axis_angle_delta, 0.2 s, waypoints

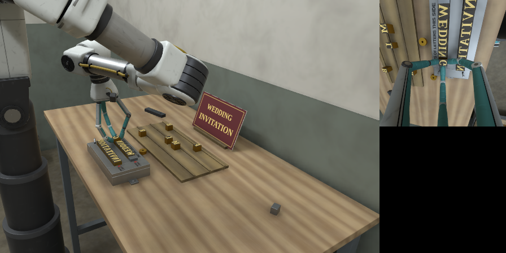R 298 132 61, 17 0 -99, -86 48 -14, 17, tips 0 -17 199, 16 10 199, -7 5 196. Base. Camera -25 -812 529, 51 76 -40, 84 -54 3

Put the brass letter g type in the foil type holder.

position: 0.3 -0.2 -0.8; rotation: -0.06 1.00 0.00 7.6; gripper: 0.2; thumb: 0.0 0.8 -0.2; index: -0.8 -1.1 -0.4; middle: 0.0 0.0 0.0
base: 0.0 0.1 0.0
